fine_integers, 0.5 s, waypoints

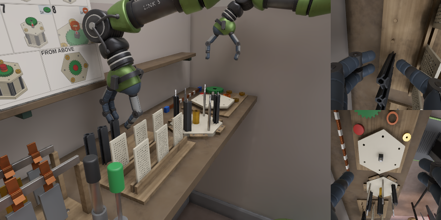R 514 -157 202, -6 21 -98, -96 -28 0, 100, tips 0 -59 145, 12 58 147, -12 57 146. L 565 389 104, 22 2 -98, -97 -11 -22, 31, tips 0 25 146, 12 -24 146, -12 -24 147. Base. Camera 134 777 351, 55 -75 -36, -81 -58 -3
51372,-15737,20221,-23971,18069,2614,9960,0,-5927,14524,1152,5753,14663,-1151,5734,14636,56513,38917,10381,-22093,19831,-2237,3145,0,2454,14572,1151,-2398,14612,-1151,-2402,14653,0,0,0

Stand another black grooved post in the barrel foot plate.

51386,-15652,20237,-23971,18068,2615,9978,0,-5841,14506,1151,5818,14644,-1152,5809,14618,56261,41393,10084,-22188,19753,-2239,3190,0,2461,14568,1152,-2409,14606,-1151,-2385,14695,6,-9,-1
